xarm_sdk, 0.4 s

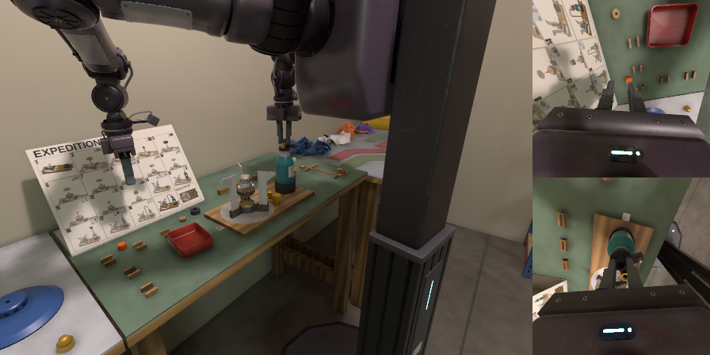R 382 -68 204, 0 0 -100, -88 -47 0, 17. L 436 434 181, 0 0 -100, -99 12 0, 22. Base. Camera -323 558 434, 74 -57 -36, -62 -79 -4
right.set_servo_cartesian([382.3, -67.7, 203.5, 179.8, 0.2, -62.1])
right.set_gripper_position(130)
left.set_servo_cartesian([436.4, 433.8, 181.0, -180.0, 0.1, -96.7])
left.set_gripper_position(173)
base.move(0.0, 0.0, 0.0)

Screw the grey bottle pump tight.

right.set_servo_cartesian([382.8, -67.8, 194.9, 180.2, 0.2, -62.2])
right.set_gripper_position(0)
left.set_servo_cartesian([436.6, 433.9, 180.7, -180.0, 0.1, -96.7])
